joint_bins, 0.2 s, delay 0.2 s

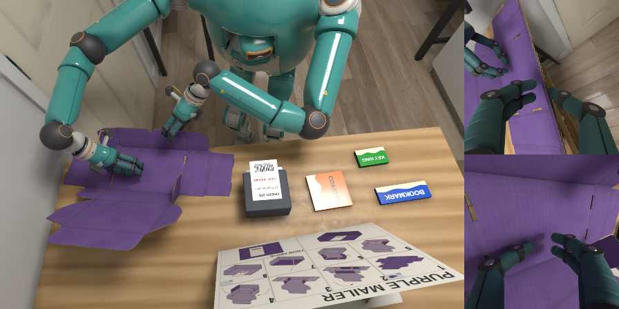R joints 89 61 -52 65 106 -87 -80, 605 -241 27, -9 45 -89, -18 87 46, 27, tips 0 -21 144, 12 23 147, -12 22 146. L joints 92 23 -56 110 44 -85 77, 463 -154 60, 40 -46 -79, -84 17 -52, 17, tips 0 18 142, 12 -16 142, -12 -16 142. Torso joints 378. Base. Camera 820 199 789, -41 -19 -89, -29 95 -8

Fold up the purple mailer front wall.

128 128 128 128 128 128 128 112 128 128 128 128 128 128 128 128 128 130 130 134 107 137 136 112 4 128 128 128 128 128 128 128 128 128 128 128 128 128
